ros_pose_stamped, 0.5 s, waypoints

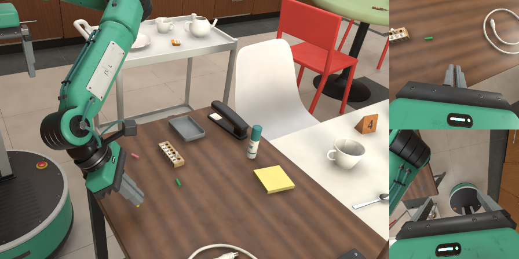R 569 104 1058, 0 0 -100, 0 -100 0, 110. L 755 295 825, 29 51 -81, 87 -50 0, 5. Camera 1239 84 1386, -66 47 -58, 52 85 8
right_pose: {position: {x: 0.5690, y: 0.1039, z: 1.0579}, orientation: {x: 1.000, y: 0.000, z: -0.001, w: 0.001}}
right_gripper: {position: 0.1100}
left_pose: {position: {x: 0.7546, y: 0.2952, z: 0.8246}, orientation: {x: -0.823, y: -0.476, z: -0.268, w: 0.156}}
left_gripper: {position: 0.0055}

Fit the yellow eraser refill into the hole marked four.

right_pose: {position: {x: 0.5689, y: 0.1043, z: 1.0579}, orientation: {x: 1.000, y: 0.000, z: -0.001, w: 0.001}}
left_pose: {position: {x: 0.6976, y: 0.3710, z: 0.8468}, orientation: {x: -0.874, y: -0.374, z: -0.285, w: 0.122}}
left_gripper: {position: 0.0005}
